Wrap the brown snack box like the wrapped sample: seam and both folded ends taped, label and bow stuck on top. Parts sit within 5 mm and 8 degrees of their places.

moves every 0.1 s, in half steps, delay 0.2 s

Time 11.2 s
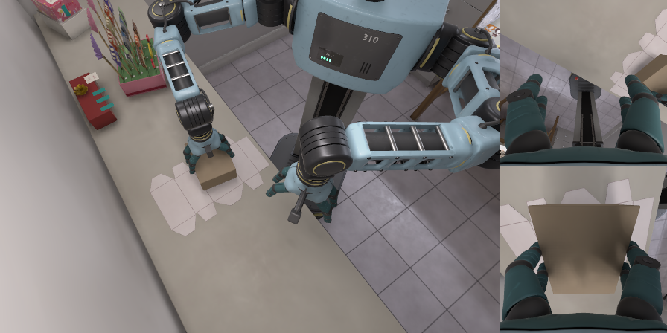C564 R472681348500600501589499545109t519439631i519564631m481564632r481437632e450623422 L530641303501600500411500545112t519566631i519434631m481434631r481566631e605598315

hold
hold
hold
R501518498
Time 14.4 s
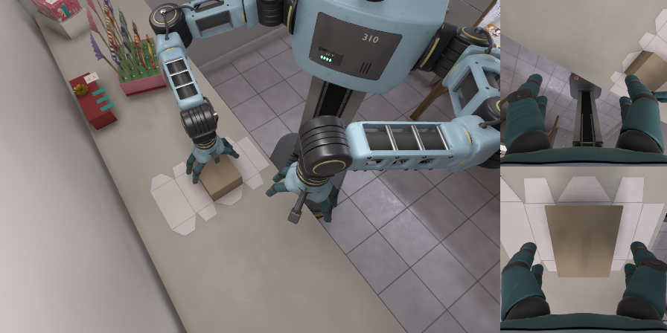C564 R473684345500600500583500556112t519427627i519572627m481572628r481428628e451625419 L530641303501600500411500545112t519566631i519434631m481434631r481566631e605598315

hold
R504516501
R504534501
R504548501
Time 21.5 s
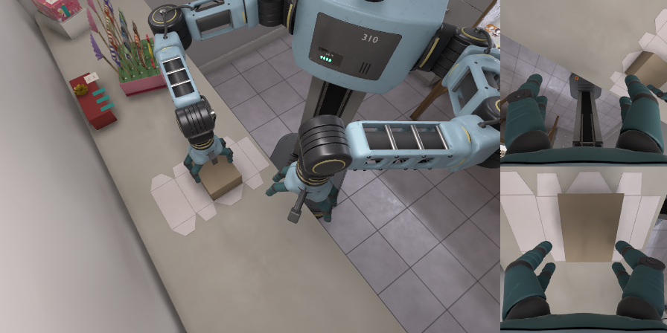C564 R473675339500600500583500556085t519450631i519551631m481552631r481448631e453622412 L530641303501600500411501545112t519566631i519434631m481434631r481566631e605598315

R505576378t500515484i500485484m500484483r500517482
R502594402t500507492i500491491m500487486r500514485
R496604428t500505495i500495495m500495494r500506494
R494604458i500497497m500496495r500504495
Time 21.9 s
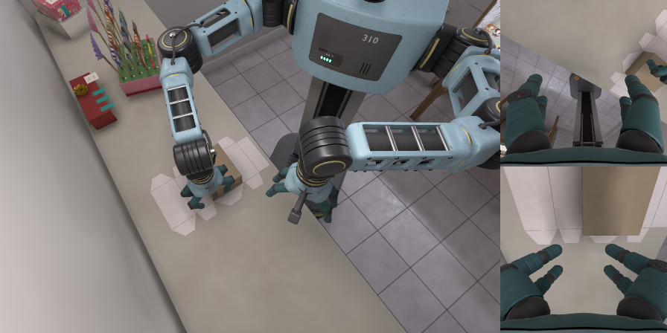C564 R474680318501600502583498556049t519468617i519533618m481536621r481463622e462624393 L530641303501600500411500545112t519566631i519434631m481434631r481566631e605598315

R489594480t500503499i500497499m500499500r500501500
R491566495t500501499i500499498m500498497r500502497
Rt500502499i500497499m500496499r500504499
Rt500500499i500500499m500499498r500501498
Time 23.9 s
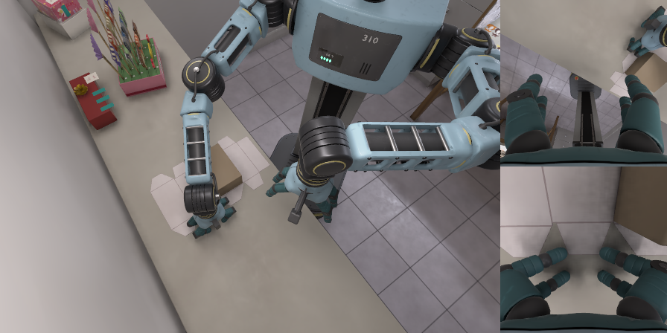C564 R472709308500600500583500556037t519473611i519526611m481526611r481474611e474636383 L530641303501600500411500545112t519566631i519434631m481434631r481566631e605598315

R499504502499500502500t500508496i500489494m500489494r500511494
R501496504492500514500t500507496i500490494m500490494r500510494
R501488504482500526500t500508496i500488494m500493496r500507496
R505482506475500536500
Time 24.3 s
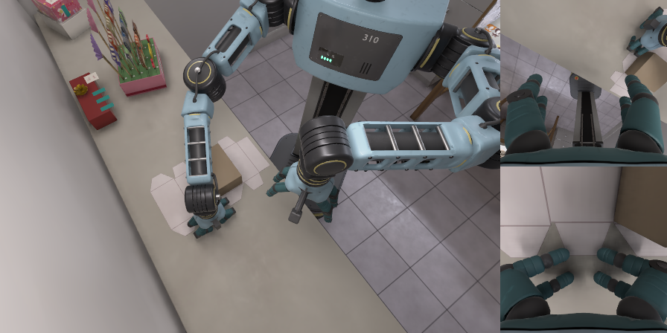C564 R472710308500600500583500556031t519476609i519523609m481519607r481481608e474636383 L530641303501600500411500545112t519566631i519434631m481434631r481566631e605598315

R507478506471500541500i500490495m500500501r500500501
R508480507468500543500t500507497i500491496m500502502r500498502
R508482507468500543500t500505498i500494497m500505503r500495503
R509484505471500541500
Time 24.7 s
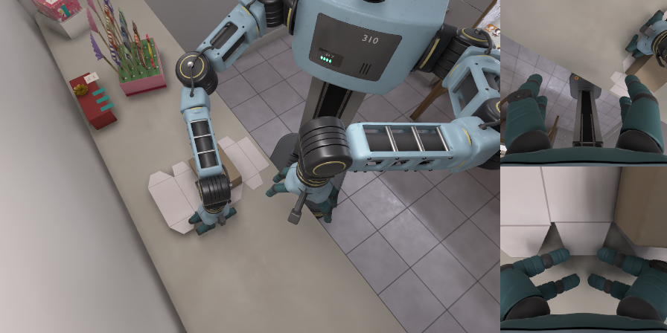C564 R472708308482598489581521555031t519476609i519523609m481513604r481487604e468635388 L530641303501600500411500545112t519566631i519434631m481434631r481566631e605598315

R509486505471500541500e498494501
R509486505470500543500t500504498
R510488507471500541500i500494498m500499500r500501500
R509490505479500529500t500501500i500498500m500499500r500501500
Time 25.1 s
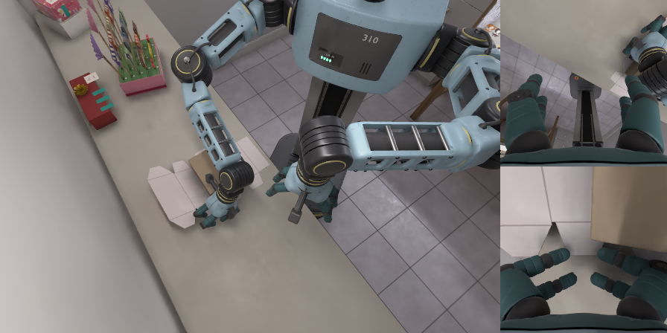C564 R472705308459587473572549549031t519477609i519524609m481517607r481483607e466633390 L530641303501600500411500545112t519566631i519434631m481434631r481566631e605598315

Rt500499500i500501500m500501500r500499500
Rt500498501i500502501m500503500r500497500
hold
Rt500499500i500501500m500505501r500495501
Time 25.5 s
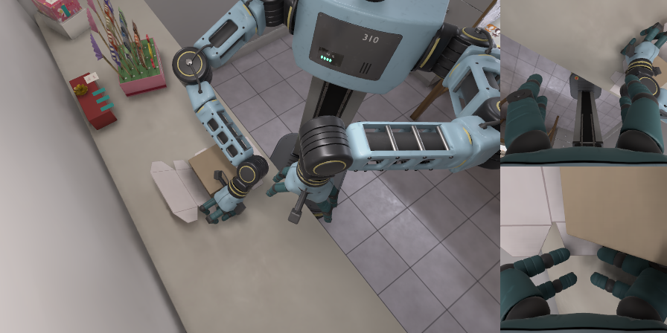C564 R473703309445574462561567541031t519477609i519524610m481517607r481483607e466634390 L530641303501600500411500545112t519566631i519434631m481434631r481566631e605598315

R505496506t500497502i500503502m500507504r500493504
R518476516m500507505r500493505
R532456524
R533458522m500503502r500497502
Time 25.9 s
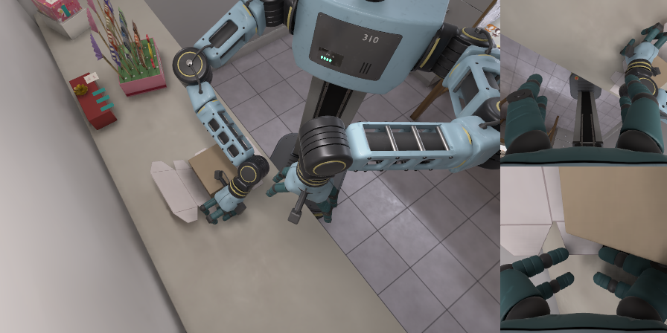C564 R473703309444574462561568541035t519475610i519526610m481522608r481478608e466634390 L530641303501600500411500545112t519566631i519434631m481434631r481566631e605598315

R523474515
hold
R501496502r500499500
hold
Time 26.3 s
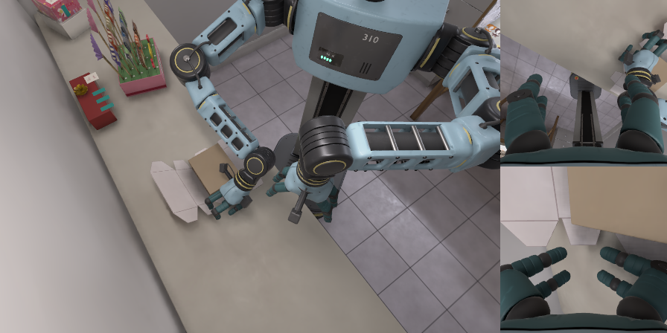C564 R478698312444574461561568541039t519473612i519528612m481527611r481473611e465632391 L530641303501600500411500545112t519566631i519434631m481434631r481566631e605598315

hold
hold
R516468511506500493500i500499500 L516498494
R535444523513500483500 L531498486
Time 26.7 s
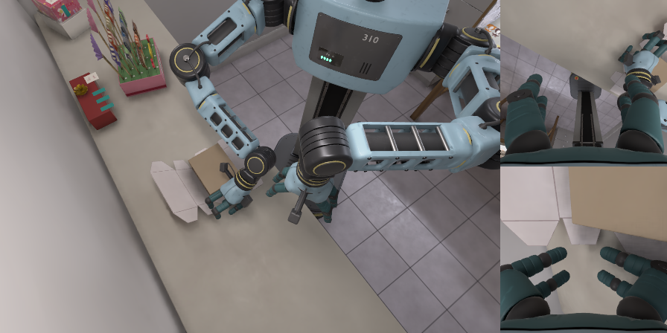C564 R478697312444574462561568541039t519473612i519528612m481527611r481473611e465632391 L530641303501600500411500545112t519566631i519434631m481434631r481566631e605598315

R567444547525500466500 L548498479
R598470571536500450500 L560500474
R615506584544500438500e493502510 L567500472
R620534586548500431500 L567500472
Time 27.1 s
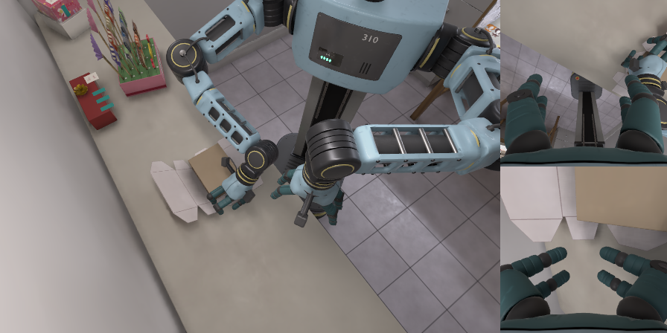C564 R482691315450580466566560545038t519472612i519527612m481527611r481473611e464629392 L533641301500600500411500545112t519566631i519434631m481434631r481566631e608598314

R609552574545500432500 L560498474
R593556559541500441500 L551498478
R562542537527500458500 L534498485
R534522519515500477500
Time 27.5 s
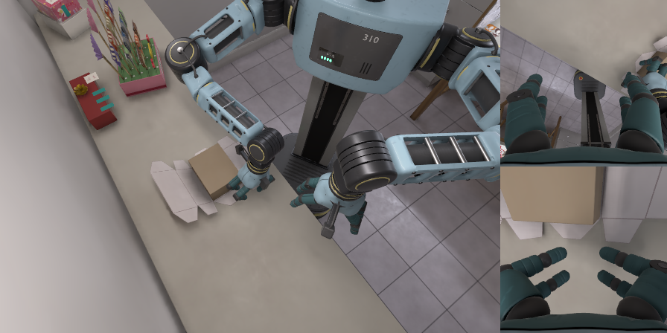C564 R501695328482598488581522555038t519472612i519527612m481527611r481473611e463631393 L544641296500600500411500545112t519566631i519434631m481434631r481566631e618599312

R514508508
hold
hold
hold
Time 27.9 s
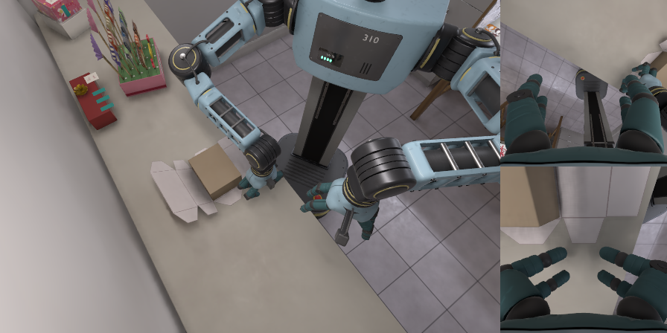C564 R509701333499600500583501556038t519472612i519527612m481527611r481473611e464635394 L548641294500600500411500545112t519566631i519434631m481434631r481566631e621599312

hold
hold
R499500502
L503498505
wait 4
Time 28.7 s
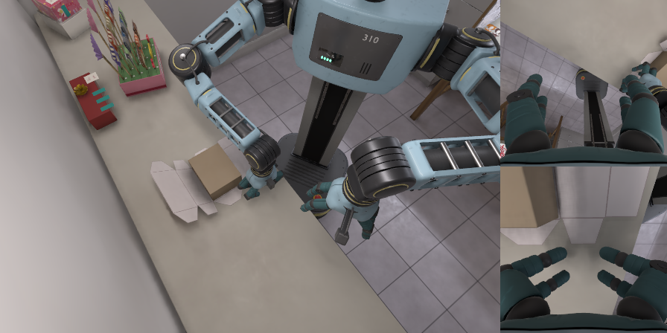C564 R509701333500600500583500556038t519472612i519527612m481527611r481473611e464635394 L548641294501600500411500545112t519566631i519434631m481434631r481566631e621599312

R499528502
R499552502
R499560502
R499546502t500502498i500499498m500499498r500502498
R499528502t500502499i500497499m500497499r500503499
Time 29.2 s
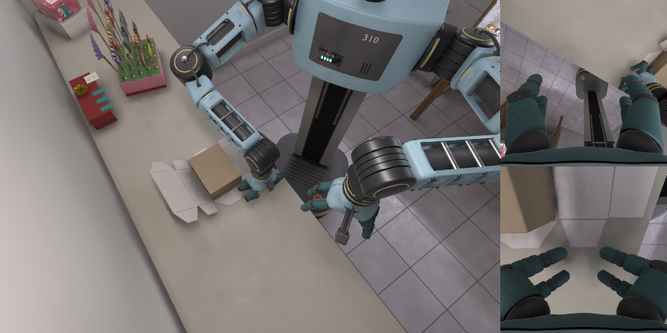C564 R509706333500600500583500556038t519472612i519527612m481527611r481473611e464636394 L548641294501600500411500545112t519566631i519434631m481434631r481566631e621599312

R501514502t500502498i500498498m500498498r500503498
Rt500511499i500490499m500489499r500511499
Ri500490499
Rt500501499i500498499m500498499r500502499
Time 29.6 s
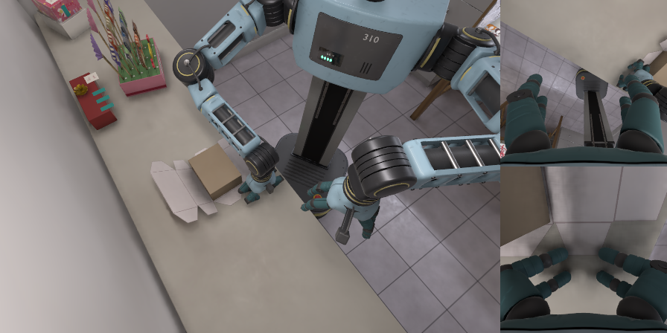C564 R509710333500600500583500556035t519474610i519525610m481525610r481475610e465639394 L548641294500600500411500545112t519566631i519434631m481434631r481566631e621599312

Rt500503496i500493495m500498497r500501497
Rt500505495i500489493m500496495r500503495
R499504502501502496500t500506496i500489494m500494495r500506495
R499496502509502484500t500508496i500487494m500494496r500506496
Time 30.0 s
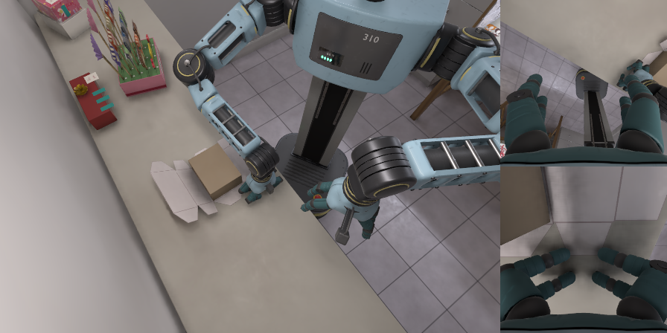C564 R509710333500600500583500556031t519477609i519524609m481519608r481481608e465639393 L548641294500600500411500545112t519566631i519434631m481434631r481566631e621599312

R500488500517500472500m500497498r500504498
R500482500524500461500t500508497m500499500r500502500
R498480499527500458500t500507497i500488494m500501501r500499501
R496480499528500456500t500504499i500491496m500504503r500496503 L501498502
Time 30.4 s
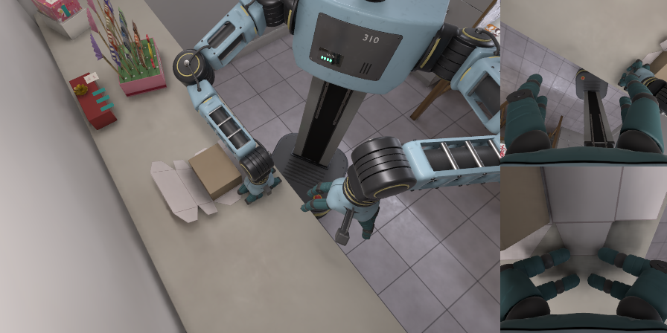C564 R509710333509599506583489555031t519477608i519524610m481513604r481487604e465639394 L548641294501600500411500545112t519566631i519434631m481434631r481566631e621599312

R496482499528500456500i500492497m500505503r500495503
R496484499530500457500
R494486498527500458500t500503499i500494498m500502501r500498501
R496490499519500470500t500501499i500498499m500499499r500501499
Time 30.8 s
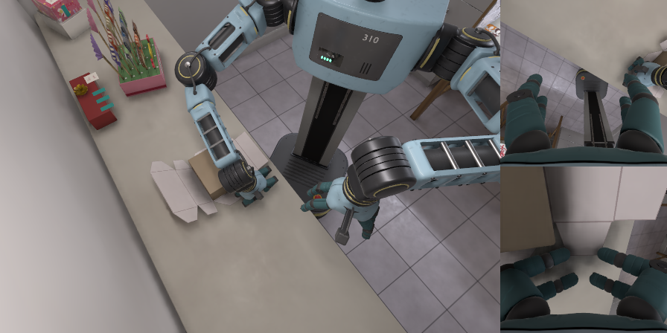C564 R509706333533592522576461551031t519477609i519524610m481516606r481484606e467641393 L548641294500600500411500545112t519566631i519434631m481434631r481566631e621599312

Rt500499500i500501500
Rt500498501i500503501m500501499r500499499
hold
Rt500499500i500501499m500506501r500494501
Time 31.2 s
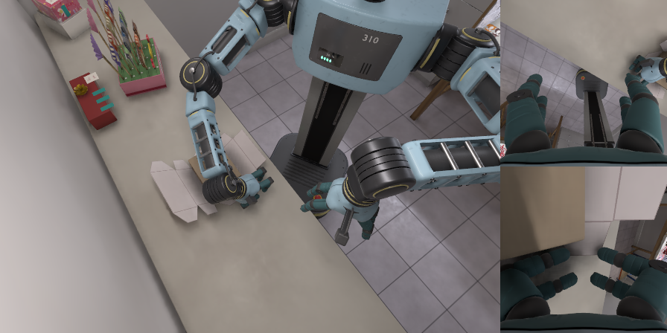C564 R509705333547583531569444546032t519476609i519524610m481516606r481484606e470642390 L548641294501600500411500545112t519566631i519434631m481434631r481566631e621599312

R500494500500500500500t500498502i500502501m500508504r500492504
R486472492t500498502m500508505r500492505
R477448485499500504500t500498502r500494505
R496432501487500523500m500504503r500496503
